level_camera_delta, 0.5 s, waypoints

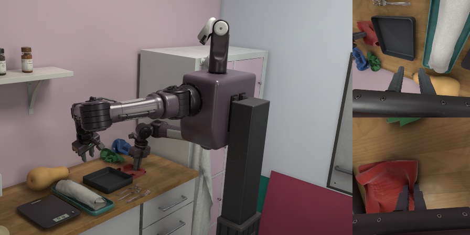R -159 812 1850, -14 99 3, 66 8 74, 9. L -345 642 1555, -5 85 52, -65 37 -66, 29. Base. Camera 1708, 2 27 96, 100 -6 0

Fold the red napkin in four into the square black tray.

R499491499502501503497 L500500500 B500500500
